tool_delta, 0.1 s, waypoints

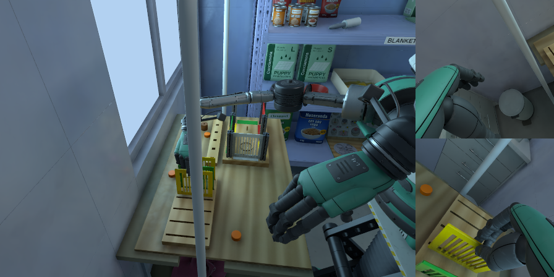R -57 594 631, 0 100 -7, -12 -7 -99, 0, tips 15 39 123, 24 51 125, 6 51 125, -10 40 60, -21 40 54. L 156 336 248, 0 100 0, 100 0 6, 96, tips 15 12 123, 21 -106 124, 4 -106 125, -13 -107 122, -28 -104 102. Base. Camera 754, -1 59 81, 100 1 0

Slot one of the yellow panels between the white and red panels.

R509502461500499501500t509549461i491471482m497473480r500501499l500500499 L501501501 B500500500
